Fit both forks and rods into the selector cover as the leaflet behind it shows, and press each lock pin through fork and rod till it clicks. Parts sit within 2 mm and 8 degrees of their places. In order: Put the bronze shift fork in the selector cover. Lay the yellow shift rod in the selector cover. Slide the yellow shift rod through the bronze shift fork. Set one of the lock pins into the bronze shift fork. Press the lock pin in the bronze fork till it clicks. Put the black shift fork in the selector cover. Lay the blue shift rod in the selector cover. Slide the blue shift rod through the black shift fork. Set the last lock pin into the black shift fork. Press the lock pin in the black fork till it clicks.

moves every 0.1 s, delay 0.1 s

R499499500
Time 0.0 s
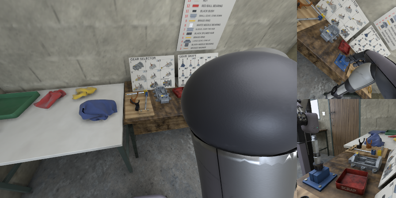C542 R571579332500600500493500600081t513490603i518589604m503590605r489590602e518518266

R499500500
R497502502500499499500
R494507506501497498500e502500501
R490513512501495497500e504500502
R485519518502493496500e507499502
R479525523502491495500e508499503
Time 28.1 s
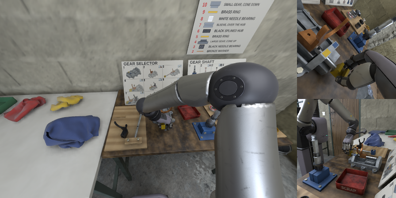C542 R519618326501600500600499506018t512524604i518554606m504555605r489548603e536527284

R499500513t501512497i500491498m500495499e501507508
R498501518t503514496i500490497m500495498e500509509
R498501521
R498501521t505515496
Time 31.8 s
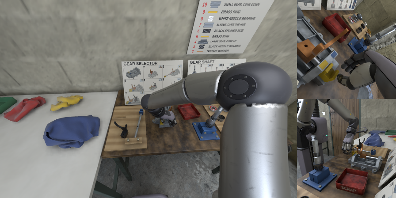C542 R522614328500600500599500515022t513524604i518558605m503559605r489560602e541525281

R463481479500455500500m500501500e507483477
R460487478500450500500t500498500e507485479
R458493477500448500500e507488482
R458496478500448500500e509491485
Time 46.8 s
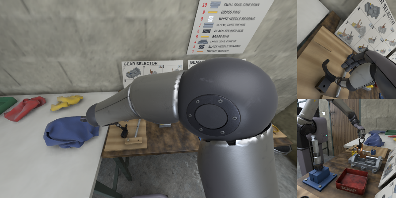C542 R465604321500600500528500596024t513521604i518557605m503558605r489558602e517521270

R501525501e497512516
R501532501e493514517
R500531500e490512512
R500525499e491510510
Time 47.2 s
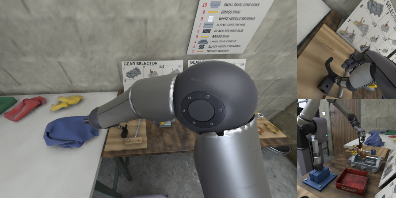C542 R466611321500600500528500596024t513521604i518557605m503558605r489558602e516524274

R500519499e495509509
R500512500e498507507
hold
hold
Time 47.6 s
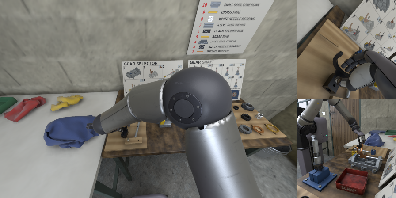C542 R466617321500600500528500596024t513521604i518557605m503558605r489558602e515526277

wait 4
R501500500
hold
hold
hold
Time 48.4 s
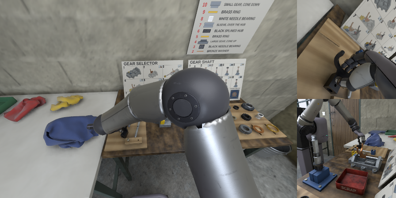C542 R466617321500600500528500596024t513521604i518557605m503558605r489558602e515526277

hold
Rt500505501i501497500m500496501
Rt501509500i501493498
Rt501510499i500493498
Rt502512498i500493498m500496501
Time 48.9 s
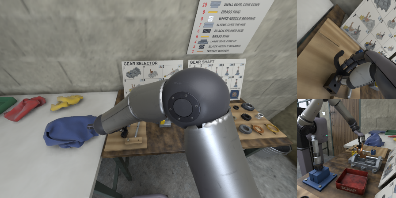C542 R466617322500600500528500596013t513528604i519552604m503555606r489558602e515526277

Rt502512497i499493498m500496500
Rt501512497i499494498m500495500
Rt501514495i499493497m500494498
Rt501514495m500494498
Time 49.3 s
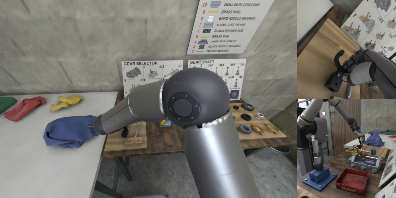C542 R466617321500600500528500596003t514534604i518549603m503551607r489558602e515526277

Rt501514494m500493497
hold
hold
R500491499
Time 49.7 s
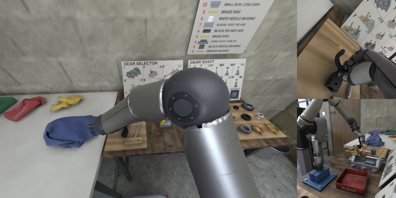C542 R466617321500600500528500596003t514535603i518550603m503550606r489558602e515526277

R500482499
R500467500
R502455501e521486493
R508443506499498499500e530485493
